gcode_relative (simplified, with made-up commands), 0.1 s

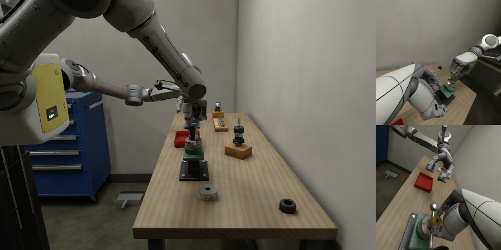R 604 -77 162, -1 0 -100, 43 90 0, 13, tips 15 29 134, 17 70 136, 7 47 79, -11 44 70. L 592 107 190, -46 -68 -57, -82 57 0, 45, tips 14 -20 134, 25 -81 135, 6 -81 135, -11 -43 71. Camera 523 -889 413, 7 96 -28, 100 -9 -3

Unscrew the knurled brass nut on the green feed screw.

T1 G91 G1 X0.0 Y0.0 Z0.0 A0.0 B0.0 C0.0 S0.0
